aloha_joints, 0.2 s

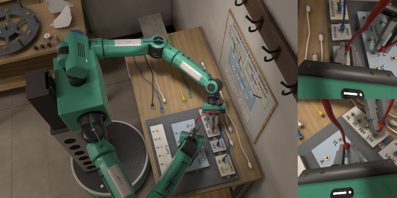R joints 83 76 -95 121 101 -34 -25, 538 -256 71, 38 65 -66, 86 -51 -1, 14. L joints 82 -4 -88 54 123 -57 -61, 638 -255 75, -20 -72 -66, -96 27 1, 14. Torso joints 606. Base. Camera 291 -853 1542, 4 50 -87, 97 -23 -9
[1.429, -0.076, -1.543, 0.935, 2.152, -1.000, -1.063, 0.13, 1.445, 1.326, -1.666, 2.105, 1.766, -0.595, -0.443, 0.13, 0.606, 0.000, 0.000, 0.000]

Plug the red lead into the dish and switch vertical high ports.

[1.429, -0.071, -1.543, 0.941, 2.151, -0.998, -1.062, 0.00, 1.446, 1.322, -1.666, 2.106, 1.760, -0.595, -0.436, 0.00, 0.606, 0.000, 0.000, 0.000]
